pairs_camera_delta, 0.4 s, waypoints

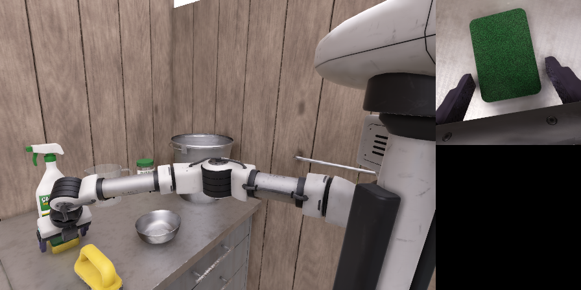R -450 276 628, -43 72 55, 67 -15 73, 87. Camera 453, 4 -97 -23

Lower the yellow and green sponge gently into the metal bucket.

position x=+1 y=+4 z=+1 grip=-39
